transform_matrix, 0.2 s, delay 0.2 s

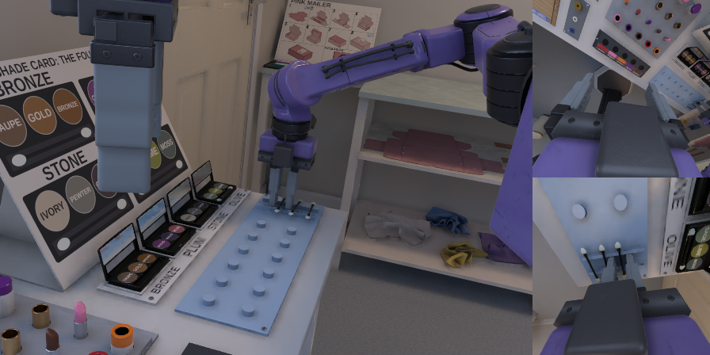R 299 -525 21, 0 0 -100, 92 -38 0, 20. L 514 0 294, 0 0 -100, 0 -100 0, 94. Base. Camera 480 336 409, -16 -92 -37, -99 13 10
right matrix: 0.384 0.924 -0.004 0.299 0.924 -0.384 0.000 -0.525 -0.002 -0.004 -1.000 0.021; gripper: 0.020
left matrix: 1.000 0.000 0.000 0.514 0.000 -1.000 0.000 0.000 0.000 0.000 -1.000 0.294; gripper: 0.094
base: 0.000 0.000 0.000

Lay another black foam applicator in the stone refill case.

right matrix: 0.384 0.923 -0.004 0.299 0.923 -0.384 -0.001 -0.525 -0.002 -0.003 -1.000 0.020; gripper: 0.000
left matrix: 1.000 0.000 0.000 0.513 0.000 -1.000 0.000 0.000 0.000 0.000 -1.000 0.294
